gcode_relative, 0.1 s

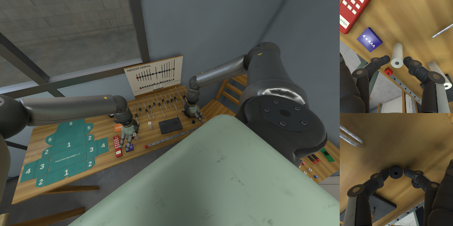R 384 -430 21, -5 -2 -100, -87 -48 5, 28, tips 0 -24 145, 23 98 133, 0 22 147, -23 103 129. L 464 -24 78, -3 5 -100, 50 -87 -5, 25, tips 0 23 145, 23 -101 131, 0 -20 147, -23 -101 131. Base. Camera 112 -44 760, 43 -32 -84, -59 -81 0

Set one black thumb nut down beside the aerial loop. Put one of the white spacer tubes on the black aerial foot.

T1 G91 G1 X0.0 Y0.0 Z0.0 A0.0 B0.0 C0.0 S8.6
T1 M100 (thumb) 0.0 10.4 -2.0
T1 M100 (index) 0.0 -0.9 0.9
T1 M100 (middle) 0.0 -15.2 -4.0
T1 M100 (ring) 0.0 -3.1 2.1
T2 G91 G1 X0.0 Y0.0 Z0.0 A0.0 B0.0 C0.0 S21.2
T2 M100 (thumb) 0.0 2.8 0.0
